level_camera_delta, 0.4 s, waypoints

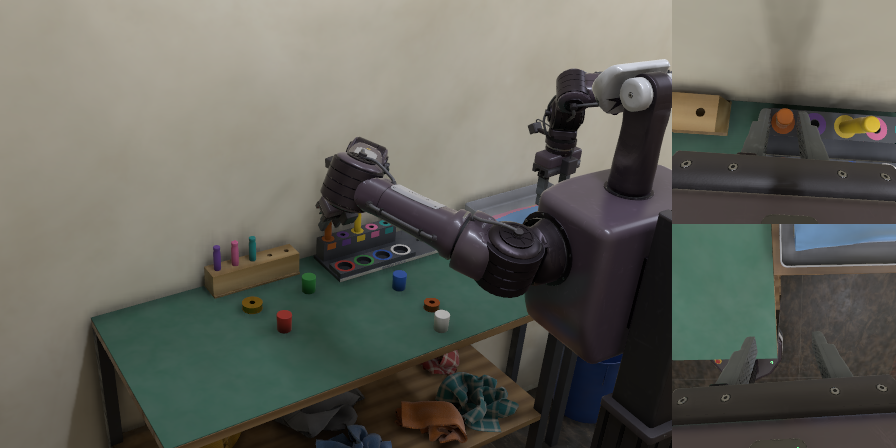R 537 847 1685, 0 100 0, 82 0 58, 60. L 18 932 1676, -29 82 49, 86 0 51, 28. Base. Camera 1038, 2 49 87, 100 -4 0

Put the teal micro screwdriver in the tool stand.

R500500500 L505461470500500500500 B500500500
